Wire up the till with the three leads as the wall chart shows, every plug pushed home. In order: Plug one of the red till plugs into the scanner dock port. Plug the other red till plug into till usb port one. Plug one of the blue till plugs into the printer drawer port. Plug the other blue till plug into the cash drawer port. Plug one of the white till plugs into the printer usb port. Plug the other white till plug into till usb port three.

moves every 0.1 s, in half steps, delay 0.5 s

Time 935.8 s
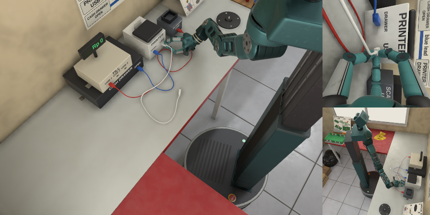C561 R501770503405524518493423564002t500488651i511507650m497502650e563713446

R498498500500500500500t500513493i482489489m511494492
R498498500t500504498i494497497m503498498
R498498500t500499500i501500500m499500500
Rt500499500i502501500m498501500
Rt500499499i502501500m498501500
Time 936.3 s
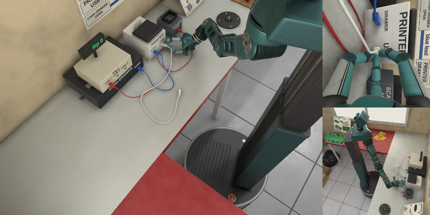C561 R500770503405525518493424564001t500489651i512507651m499501648e563714446

Rt500498499i502501500m497502500
Rt500498499i503502500
Rt500498500i502501500
Ri499500500
R508496499
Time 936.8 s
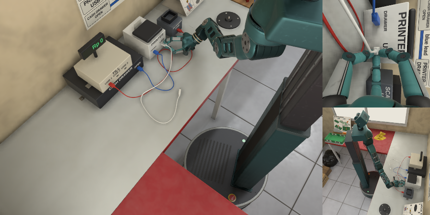C561 R500770503405524518493423564005t500486652i513508651m498501648e563715445

R516494500
R528490501t500501500
R538486502
R550478500m498501501
R552476500t500499501i501501501m492505503
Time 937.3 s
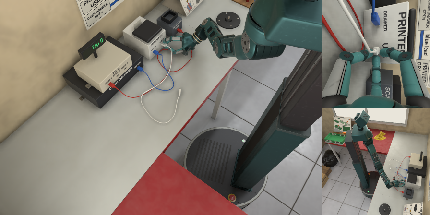C561 R500769504405524518493423564010t500484651i515509651m495503648e563715445

R532484500t500498501i502501501m491505503
R510496499t500498501m492505503
Rt500498501i502501501m495503502
hold
R500494498t500496501i503502501m496503501
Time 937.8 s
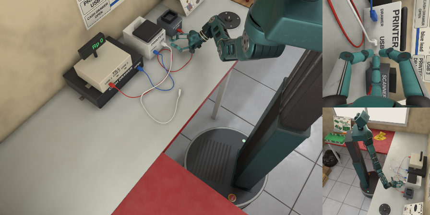C561 R510766504405525518493424564009t500484651i514508651m494503648e567717442

R509474489500502500500t500497500i503502500
R516458478502504500500t500497500
R515454468507510493500
R508462461513516486500
R501472460514522482500
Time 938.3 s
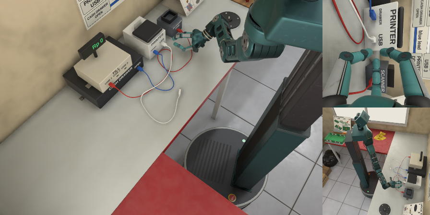C561 R512764504405525518493424564019t500482652i516509652m485509652e569718441

R500482464512526481500
R498486464508530483500
R498488462504532485500
R497490458500532486500
R495492456498534486500
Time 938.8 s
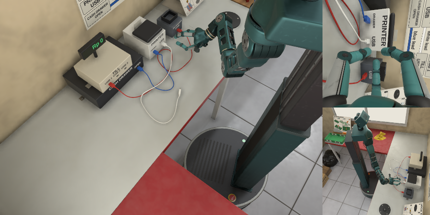C561 R515756498408529526493421561027t500478653i519511652m482511653e570726427

R493494455497534488500
R493496455495534491500
R495498452493534493500
R494498450493536495500
R492498449494536497500
